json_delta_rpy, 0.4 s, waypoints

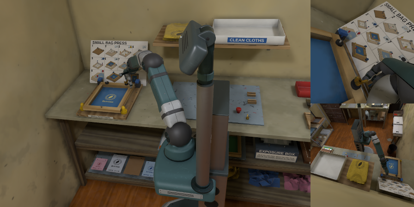R 477 -575 77, 4 -6 -100, 57 -82 7, 48, tips 16 4 123, 14 91 124, 6 44 74. Base. Camera -104 922 1004, 22 -79 -57, -97 -22 -7

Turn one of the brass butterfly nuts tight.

{"arm": {"position": {"x": -14.5, "y": 12.3, "z": -0.4}, "rotation": {"roll": 0.0, "pitch": 0.0, "yaw": -0.6}, "grip": 0.48, "thumb": {"thumb_x": -0.1, "thumb_y": -1.0, "thumb_z": 0.0}, "index": {"index_x": 0.3, "index_y": -4.9, "index_z": 0.4}, "middle": {"middle_x": -0.3, "middle_y": -0.5, "middle_z": 0.3}}}
